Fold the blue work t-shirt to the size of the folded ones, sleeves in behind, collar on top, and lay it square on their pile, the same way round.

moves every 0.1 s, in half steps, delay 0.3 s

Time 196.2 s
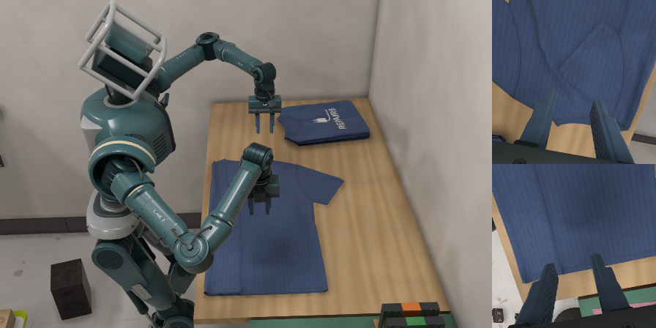C537 R497760541500599511600500501035e456737482 L504758642499600491400499499036e456705704

R517486518e515478510 L521492476
R512490515501500498500e510484507 L515494481498500499500
R506496509 L507496490
L502498497
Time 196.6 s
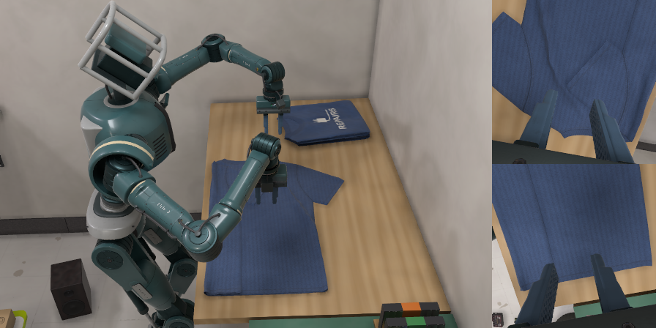C537 R502755547499599513600501501035e461731485 L511755634500599487400500499036e461704698

hold
hold
L499502502
R500512500e498512499 L499512502e499512502
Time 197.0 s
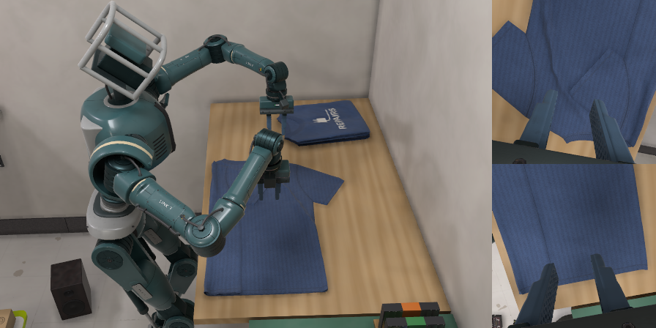C537 R504754549500599514600500501035e463729486 L513754632500599486400500499036e463704696

R500528500e498528499 L500528500e500528500
R500542500e498540499 L500542500e500540500
R501550498e497544498 L500550500e500546500
R500548500e498546499 L500550500e500546500
R500544500e500544500 L500544500e500544500
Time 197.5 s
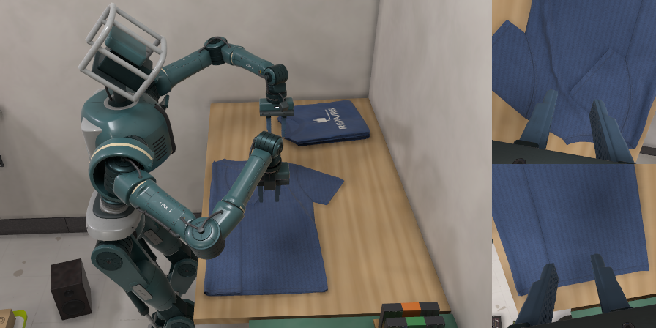C537 R504757549500599514600500501035e463732486 L513757632500599486400500499036e463707696

R500542500e500544500 L500542500e500542500
R500542500e500542500 L500540500e500540500
R500534500e500538500 L500534500e500538500
R500520500e502528501 L500520500e500530500
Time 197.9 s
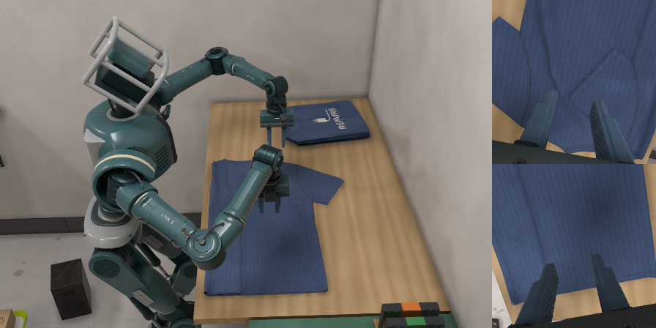C537 R504768549500599514600500501035e462742486 L513768632500599486400500499036e463717696

Le498510499
L500500500
hold
hold
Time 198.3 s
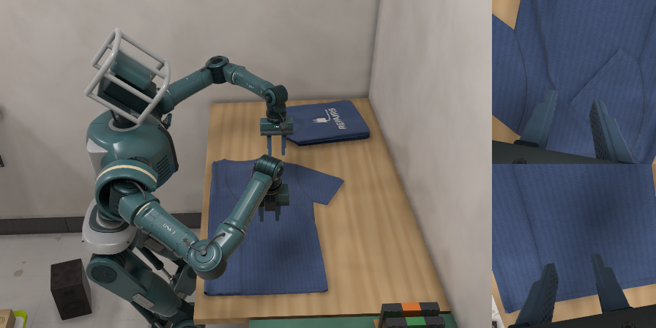C537 R504775549500599514600500501035e463750486 L513775632500599486400500499036e463725696

hold
B504500499
B515500497
B530499495
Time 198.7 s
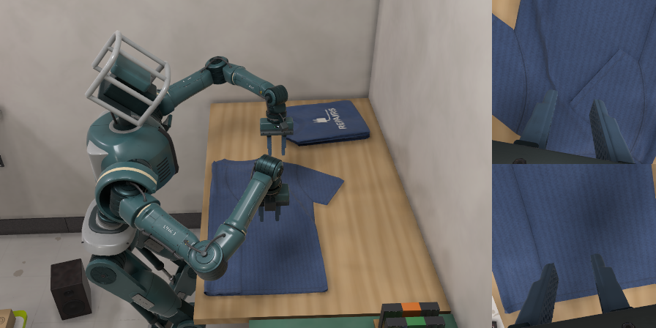C537 R504775549500599514600500501035e463750486 L513775632500599486400500499036e463725696

B540499494
B538499494
B526500495
B510500498
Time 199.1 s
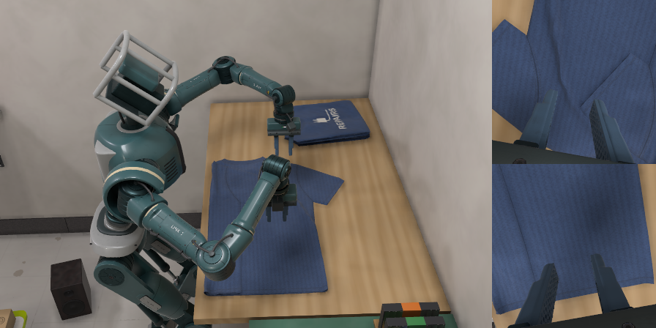C537 R512775548501599514600500500035e468750485 L522775631500599486400500500036e470725696

hold
hold
hold
hold
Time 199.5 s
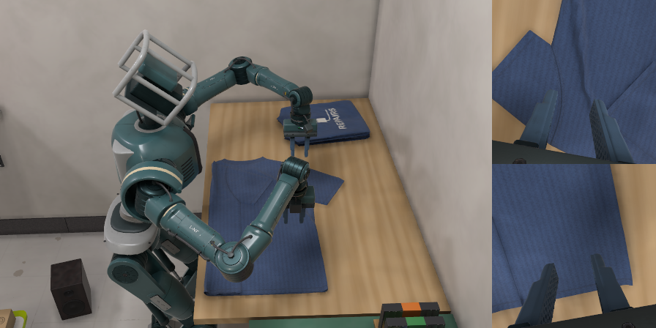C537 R521775546500599514600500499035e479750485 L532775629500599486400500501036e484725694

hold
R502502497500500500509 L503502502500500500509
R506506492e498490496 L509504504
R507510486497500501500e492480487 L519508508503500499500
R512512479496500499500e492476487 L527512511504500501500
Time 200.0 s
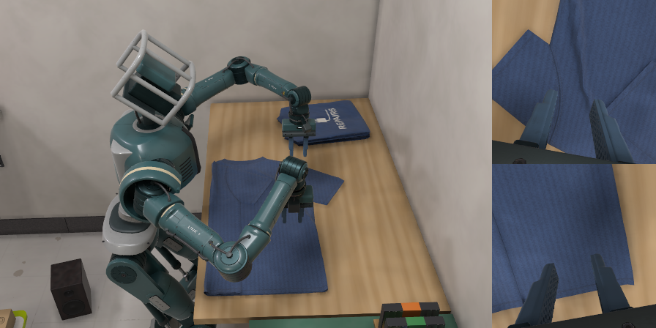C537 R520775547500599514600500499035e478750485 L531775629500599486400500501036e483725695

R516518472496498499500e492482490 L534518513504498501500
R520524467496498499500e493494493 L539522517506498499500
R523530462493500500500e491502492 L545528519506500499500
R524536461493500500500 L549532521507500500500
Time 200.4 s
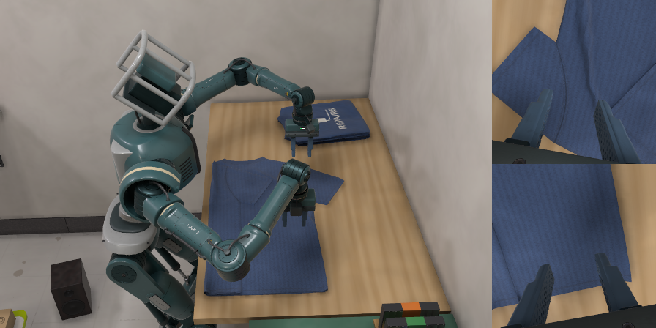C537 R522777543500599512600500499044e477747482 L535777631500599488400500501045e484725693

R524538461493498500500 L551538520507498500500
R525544459493498500500 L551540520506498499500
R524546461 L549546521506500499500
R522548464496500499500 L547548520506500499500
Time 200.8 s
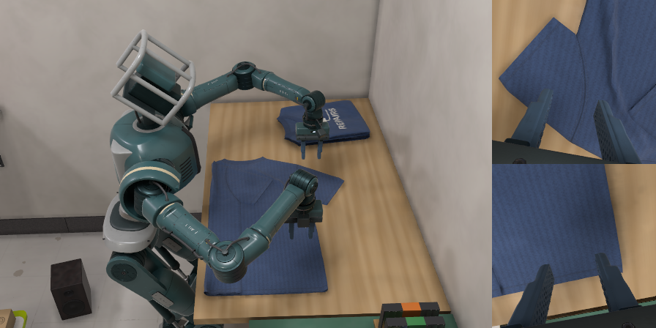C537 R527783536500600507600500500044e475747481 L545783635499600492400499501045e487728688

R520552467493500500500 L544552517506498499500
R518552473 L539552514506498499500
R516552477 L533552512504500498500
R512552479498500499500 L527552511
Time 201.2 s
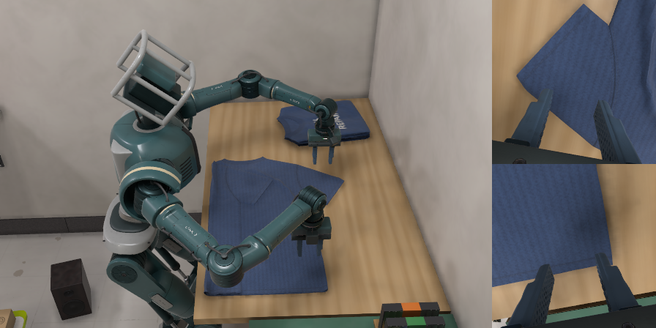C537 R532793527500600503600500500044e474750480 L556793640499600497400499500045e492733681

R509548487 L520550509501500498500
R507544490498500499500 L517546507
R506542492 L514542505
R504540493 L509540504
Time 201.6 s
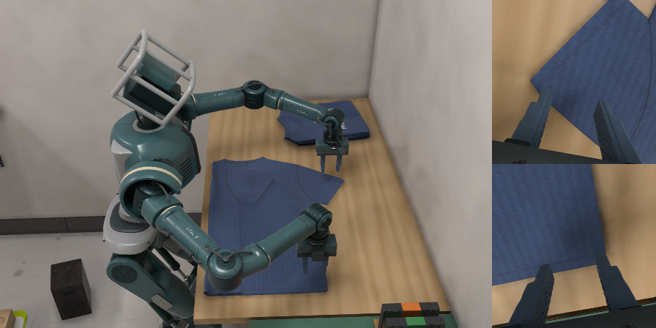C537 R536805522500600501600500501044e473754480 L563805643500600499400500499045e495740673

R502532497 L506534502
R501524498 L504528501
R501518498 L503520499
R503512499 L503512499
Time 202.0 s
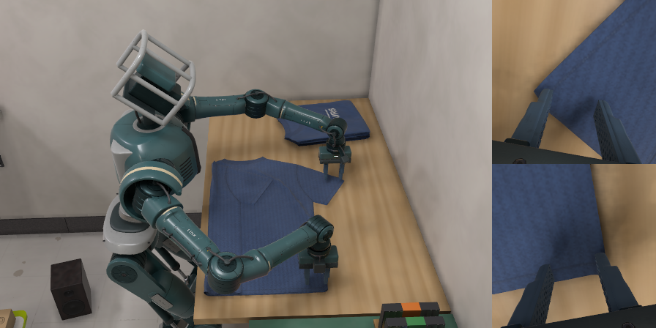C537 R537815520500600500600500501044e473757481 L566814644500600500400500499045e496746668

hold
R500506500
hold
hold
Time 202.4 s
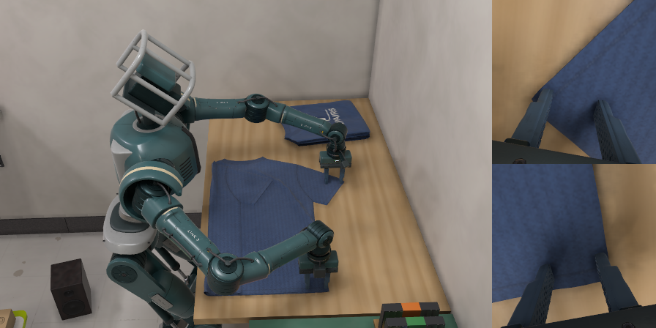C537 R538818519500600500600500501044e473758481 L567819644500600499400500499045e496748666

R497506501500500500497 L497504501502500501497
R497506501500500500496
R496506499500500500497 L494504501500500500497
R494506501 L493504500
R493506500501500503497 L494504501499500502497
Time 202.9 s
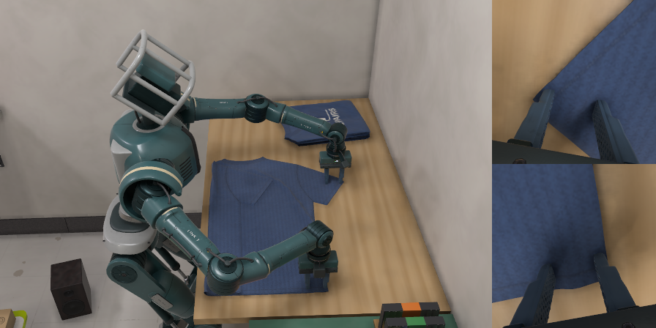C537 R537818519501600500600499501040e473758481 L566819644500600500400500499042e496748666

R493506500 L494504501
R494506498500500500497 L494506501502500501497
R493506500 L493506500
R494506498499500502497 L493504500502500501497
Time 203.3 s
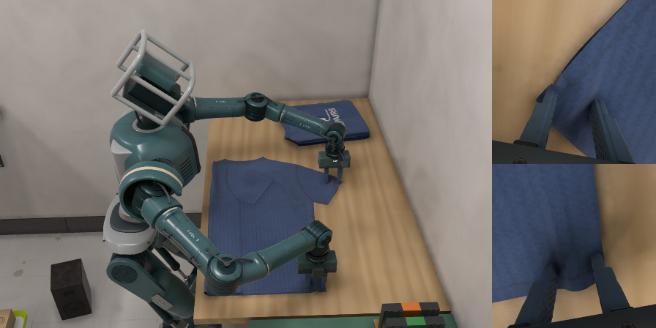C537 R536818520500600500600500501035e473758481 L566819644500600499400500499036e496748668

R491506499 L494506501
R493506500500500500497 L494506501499500502497
R493506500 L492506502
R494506498501500503497 L493506500499500502497
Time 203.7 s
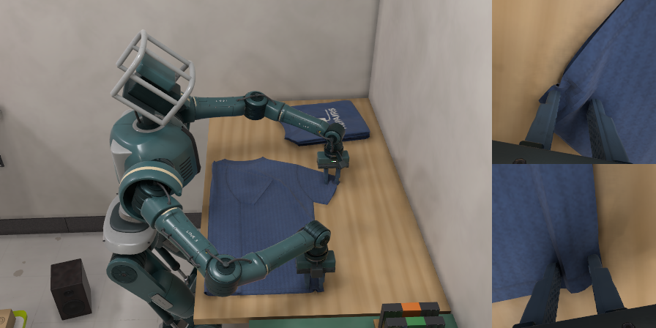C537 R536818520500600500600500501029e472758480 L564819644501600500400501499030e495747669

R491506499 L493506500
R493506500499500502497 L493506500502500501497
R493506500
R496506499500500500497 L496506499499500502497
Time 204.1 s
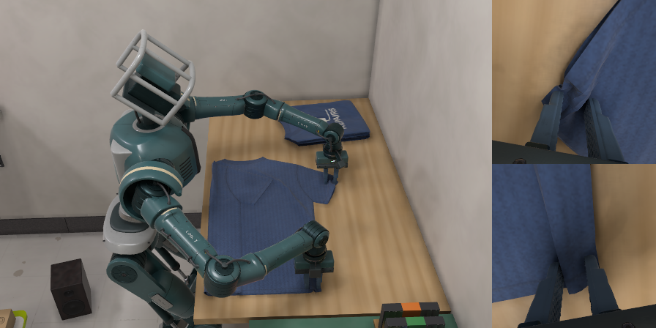C537 R534818519500600500600500501023e471758480 L563819644500600499400500499024e495747671

hold
R498506499501500503497 L497506501500500500497
hold
R498506499500502500497 L499506502501500503497
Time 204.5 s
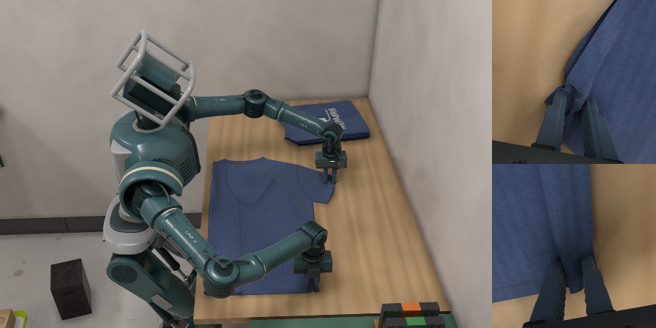C537 R534818519501600500600499501018e471758479 L563819644500600500400500499018e495747672

hold
R498506499499500502497 L500506500500498500497
hold
R498506499500500500497 L499506502502500501497
